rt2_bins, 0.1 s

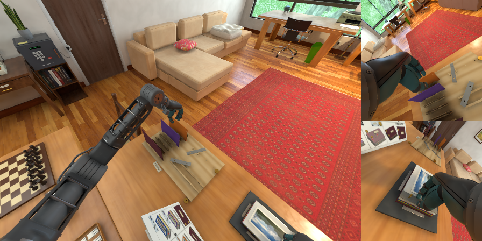R 371 -395 65, -2 0 -100, 51 86 -1, 6, tips 15 35 124, 24 54 125, 6 59 125, -10 41 59. L 670 231 282, -6 1 -100, -90 44 6, 20, tips 15 -29 124, 24 -64 125, 7 -64 125, -10 -41 65. Base. Camera 233 28 817, 62 24 -75, 36 -93 0

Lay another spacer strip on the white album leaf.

0 128 128 128 128 128 128 255 128 128 128 128 128 128 128 128 128 128 129 127 128 128 128 128 128 128 202 128 128 128 128 128 128 128 128 128 128 128 128 128 128 128
